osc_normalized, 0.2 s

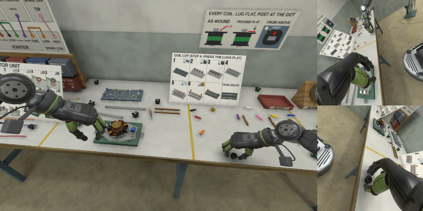R 447 -279 826, 1 0 -100, 29 96 0, 35, tips 15 21 124, 23 71 125, 6 71 125, -10 41 66, -22 39 60. L 360 253 1006, -1 1 -100, -36 93 1, 24, tips 15 -27 124, 24 -66 125, 6 -66 126, -10 -41 66, -21 -39 60. Base. Head 6 41. Camera 106 8 1382, 75 7 -66, 10 -100 0

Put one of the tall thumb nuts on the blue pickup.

[0.000, 0.000, 0.000, 0.000, 0.000, 0.000, 0.43, 0.001, 0.017, 0.000, 0.000, -0.024, 0.000, 0.000, -0.024, 0.000, 0.000, 0.000, 0.000, 0.000, 0.000, 0.000, 0.000, 0.000, 0.000, 0.000, 0.000, 0.000, 0.50, 0.000, 0.000, 0.000, 0.000, 0.000, 0.000, 0.000, 0.000, 0.000, 0.000, 0.000, 0.000, 0.000, 0.000, 0.000, 0.000, 0.000, 0.000, 0.000, 0.000]
